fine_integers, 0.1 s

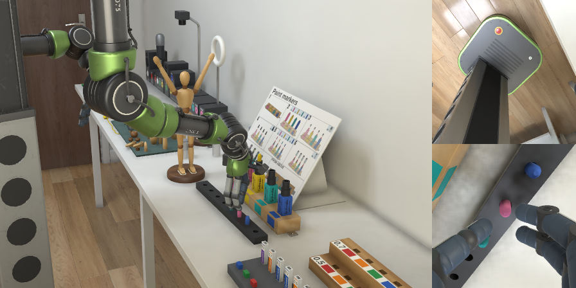R 444 -178 62, 0 0 -100, -90 -43 0, 20, tips 0 -19 146, 12 18 147, -12 18 147. L 236 160 243, 0 0 -100, 57 -82 0, 126, tips 0 75 145, 12 -74 147, -12 -74 147. Base. Camera -415 -1144 697, 59 73 -34, 78 -63 1
44424,-17850,6234,-26520,16785,-21,1999,0,-1902,14571,1152,1832,14673,-1152,1784,14681,23562,16018,24334,-29942,-9410,27,12610,0,7518,14543,1151,-7409,14653,-1151,-7409,14653,0,0,0

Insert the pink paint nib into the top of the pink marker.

44328,-17864,4997,-26522,16782,-28,2003,0,-1895,14569,1152,1830,14666,-1151,1806,14684,23539,16017,24338,-29939,-9408,32,12610,0,7519,14542,1151,-7410,14652,-1152,-7410,14652,-1,-4,-2
